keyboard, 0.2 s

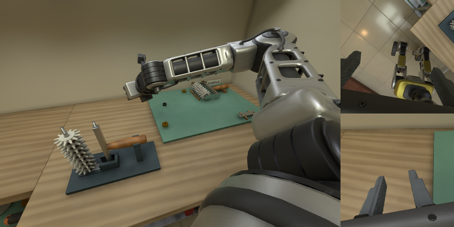R -137 262 476, -46 62 63, 81 0 59, 36. L -396 -30 -27, 0 100 0, 70 0 72, 110. Base. Head -46 37. Camera 1270, 0 60 80, 100 0 0

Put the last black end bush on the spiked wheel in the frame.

R> d31 f23 w41 q1
